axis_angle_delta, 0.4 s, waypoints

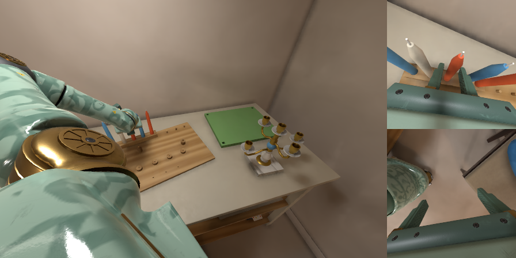R 304 -399 772, 0 0 -100, 58 -82 0, 110. L 220 699 915, 14 69 -71, 98 -21 -1, 33. Base. Head 50 41. Camera 117 65 1390, 48 58 -66, 77 -64 0

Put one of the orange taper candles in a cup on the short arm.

right position: 0.0 0.0 0.0; rotation: -0.22 -0.29 -0.93 0.6
left position: 0.0 0.0 0.0; rotation: -0.57 -0.82 -0.01 0.6; gripper: 1.1
base: 0.0 0.0 -0.1
